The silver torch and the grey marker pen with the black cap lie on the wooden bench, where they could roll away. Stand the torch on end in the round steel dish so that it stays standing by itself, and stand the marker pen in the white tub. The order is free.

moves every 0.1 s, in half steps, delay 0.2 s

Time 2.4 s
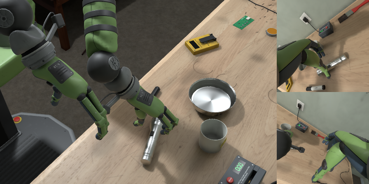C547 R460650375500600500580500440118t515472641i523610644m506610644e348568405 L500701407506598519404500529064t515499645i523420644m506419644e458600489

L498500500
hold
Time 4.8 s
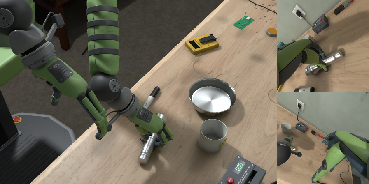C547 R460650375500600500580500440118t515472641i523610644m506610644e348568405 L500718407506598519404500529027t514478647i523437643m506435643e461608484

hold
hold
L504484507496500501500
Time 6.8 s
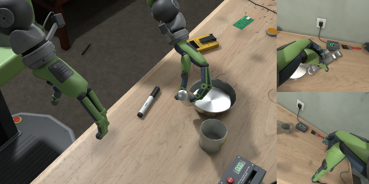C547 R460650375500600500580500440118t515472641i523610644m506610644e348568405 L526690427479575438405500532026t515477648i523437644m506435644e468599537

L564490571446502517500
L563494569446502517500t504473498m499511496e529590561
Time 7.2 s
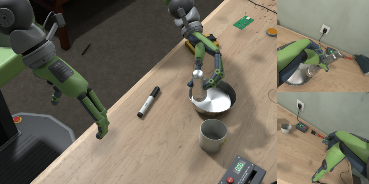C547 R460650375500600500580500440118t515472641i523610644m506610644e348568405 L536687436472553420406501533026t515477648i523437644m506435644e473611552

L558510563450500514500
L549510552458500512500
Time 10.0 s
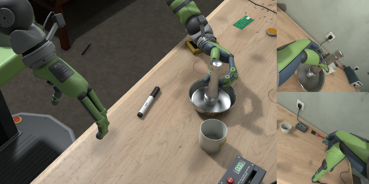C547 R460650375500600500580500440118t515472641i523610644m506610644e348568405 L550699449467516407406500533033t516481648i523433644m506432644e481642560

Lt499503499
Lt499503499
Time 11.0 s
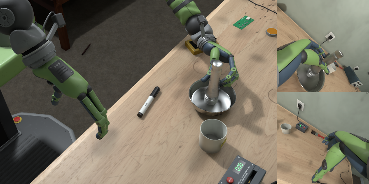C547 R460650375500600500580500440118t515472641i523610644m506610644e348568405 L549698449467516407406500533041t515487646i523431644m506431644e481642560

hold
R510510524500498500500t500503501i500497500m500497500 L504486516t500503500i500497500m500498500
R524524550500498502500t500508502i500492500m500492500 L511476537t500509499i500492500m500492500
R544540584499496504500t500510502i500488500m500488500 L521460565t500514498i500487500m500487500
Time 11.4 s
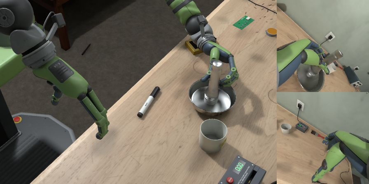C547 R460650375500600500580500440118t515472641i523610644m506610644e348568405 L549698449467516407406500533041t515487646i523431644m506431644e481642560

R555550604499494506500t500510503i500488500m500488500 L529444588t500512498i500489500m500488500
R562556617499494506500t500511501i500488500m500488500 L531424600
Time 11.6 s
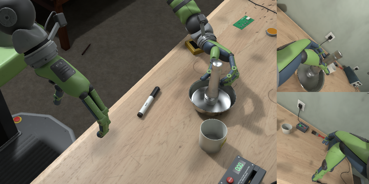C547 R462651377499600500580501440116t515476642i523607644m506607644e349568406 L550697451467516407406500533047t515490646i524428644m506428644e480641560

R565558622499494506500t500510500i500488500m500488500 L532410601
R566560624499494506500i500488500m500488500 L526404584e476446522
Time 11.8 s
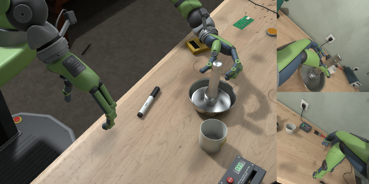C547 R466655385498600500581502441101t515483643i523598644m506599644e354569409 L552694456467516407406500533065t515499645i524419644m506419644e479637562

R566560624499492506500t500505500i500488500m500488500 L520408567e479450515
R565562622499492506500t500505501i500495500m500495500 L511432540
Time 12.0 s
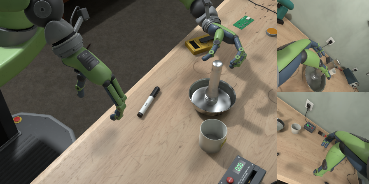C547 R472661396495600500582504443082t515491644i523588644m506589644e363572415 L555686466468516407406500533069t515501645i524417644m506416644e477630564

R565564622499492506500i500496500m500495500
R565566620499494506500t500507499
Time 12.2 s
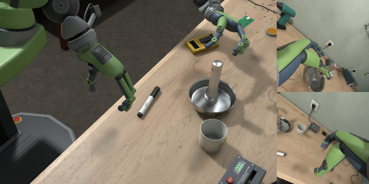C547 R477665405493600499583505444076t515490647i523581644m506582644e370575419 L557680471467516407406500533069t515501645i524417644m506416644e475627566

R565566622499494506500t500506500
R565568620499494506500t500503500 L496496501
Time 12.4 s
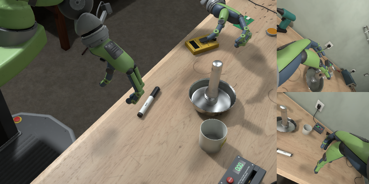C547 R481669412492600499584506445071t515495645i523580644m506581644e373577421 L558677473467516407406500533069t515501645i524417644m506416644e475626566

R563568621499494506500t500504501
R562572619499494506500t500503501i500497500m500499500
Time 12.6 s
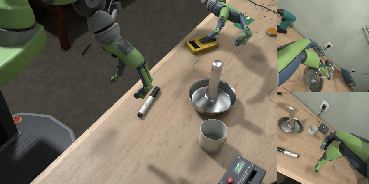C547 R487675424490599499584508447065t515499645i523579644m506579644e383583429 L558676473467516407406500533069t515501645i524417644m506416644e474625566

R562576617501492504500t500511502i499492499m500496499
R559582614501492506500t500502500i500498500m500499500
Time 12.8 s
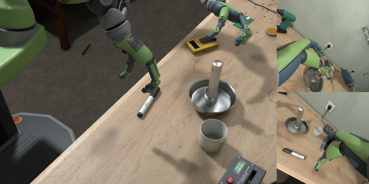C547 R491679431488599498585509448064t515500645i523579644m506579644e386586431 L558676473467516407406500533069t515501645i524417644m506416644e474625566

R556586608i500503500m500501500
R546588590499494504500
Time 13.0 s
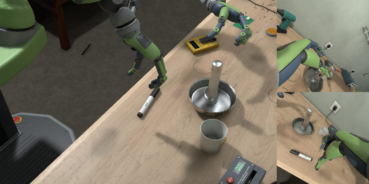C547 R496685440486599498586511449057t515504646i523576644m506577644e392592436 L558676473467516407406500533069t515501645i524417644m506416644e474625566

R534584566499496504500
R520560541t500499500
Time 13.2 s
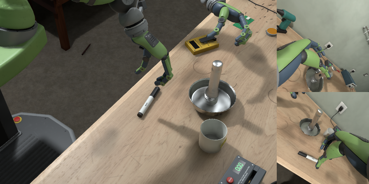C547 R501691448485599498586512451056t515505646i523576644m506577644e397600441 L558676473467516407406500533069t515501645i524417644m506416644e474625566

R509534521
hold
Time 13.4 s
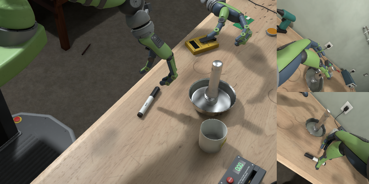C547 R504700455483598497587514452059t515504646i523578644m506578644e403609446 L558676473467516407406500533069t515501645i524417644m506416644e474625566

hold
hold
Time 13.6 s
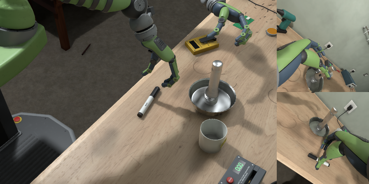C547 R505702457483598497587514453060t515503646i523578644m506578644e403610447 L558676473467516407406500533069t515501645i524417644m506416644e474625566

hold
hold
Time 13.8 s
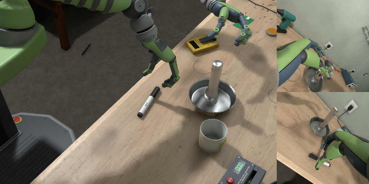C547 R505703457483598497587514453060t515503646i523578644m506578644e404611447 L558676473467516407406500533069t515501645i524417644m506416644e474625566

hold
R494494499
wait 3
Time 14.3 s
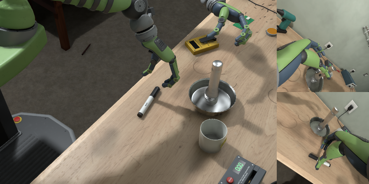C547 R505703457483598497587514453060t515503646i523578644m506578644e404611447 L558676473467516407406500533069t515501645i524417644m506416644e474625566

hold
R496526499t500505500i500495500m500495500
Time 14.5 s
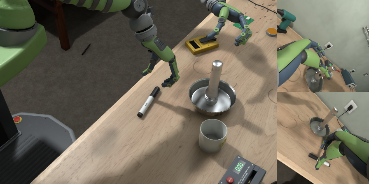C547 R505702457483598497587514453060t515503646i523578644m506578644e403610447 L558676473467516407406500533069t515501645i524417644m506416644e474625566

R494554499t500511501i500489500m500489500
R491580498t500512501i500488500m500488500
R491584498t500503501i500498500m500499500
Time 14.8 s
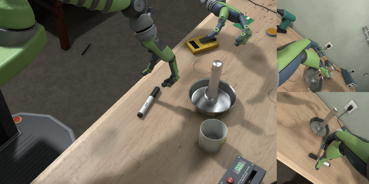C547 R505703457483598497587514453058t515504646i523577644m506577644e403610447 L558676473467516407406500533069t515501645i524417644m506416644e474625566

R491574498t500507501i500496499m500498499
R492560500t500504500i500496500m500495500
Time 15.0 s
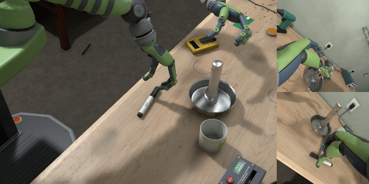C547 R505708457483598497587514453041t515512646i523569644m506568644e404613448 L558676473467516407406500533069t515501645i524417644m506416644e474625566

R494538499t500510499i500489500m500488500
Rt500510499i500489500m500489500
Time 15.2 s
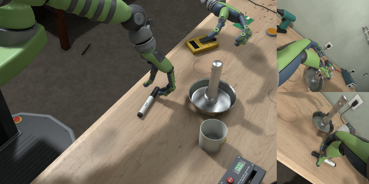C547 R504715457483598497587514453040t515514647i523569644m506569643e406615448 L558676473467516407406500533069t515501645i524417644m506416644e474625566

Rt500503500i500498499m500499499
Rt500508500i499496498m500498499
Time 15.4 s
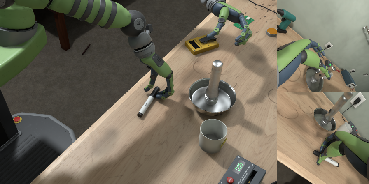C547 R504719457483598497587514453029t515519647i523563644m506563644e406617449 L558676473467516407406500533069t515501645i524417644m506416644e474625566

Rt500512500i499493497m500497498
Rt500513500
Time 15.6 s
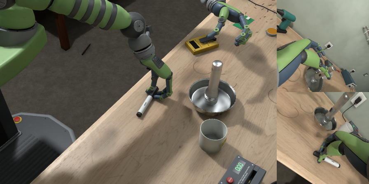C547 R504720457483598497587514453019t515524647i523558643m506558643e406617449 L558676473467516407406500533069t515501645i524417644m506416644e474625566

Rt501512500i499492498m500496499
Rt501512500m500496499
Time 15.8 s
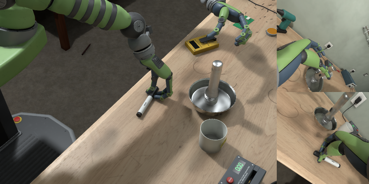C547 R504720457483598497587514453017t515526647i523558642m506558643e406617449 L558676473467516407406500533069t515501645i524417644m506416644e474625566

hold
Rm500496499
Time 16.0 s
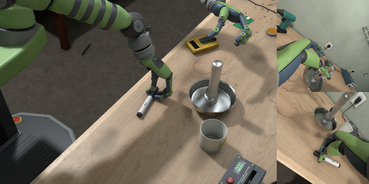C547 R504720457483598497587514453017t515526647i523557643m506558643e406617449 L558676473467516407406500533069t515501645i524417644m506416644e474625566

hold
hold
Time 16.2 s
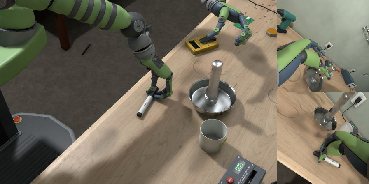C547 R504720457483598497587514453016t515526647i523557643m506558643e406617449 L558676473467516407406500533069t515501645i524417644m506416644e474625566

R500478498503500497500
R504456493506502492500e491476478
R511428485515506484500
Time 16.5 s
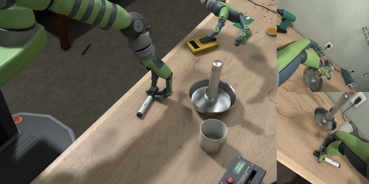C547 R504720457483598497587514453016t515526647i523557643m506558643e406617449 L558676473467516407406500533069t515501645i524417644m506416644e474625566

R519412477523510476500
R526404469532512468500
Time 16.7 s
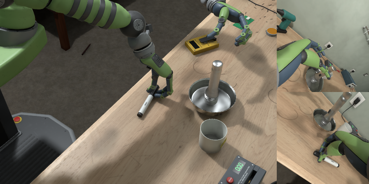C547 R505715456486599500587513452016t515526647i523557643m506558643e405614447 L558676473467516407406500533069t515501645i524417644m506416644e474625566

R534404459535514465500
R539408454537514463500
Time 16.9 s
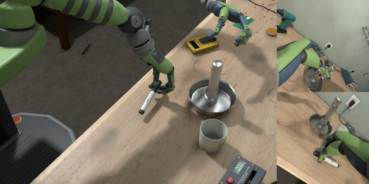C547 R506710455491599505587511451016t515526647i523557643m506558643e404612445 L558676473467516407406500533069t515501645i524417644m506416644e474625566

R542414449537514463500
R543422445537516463500
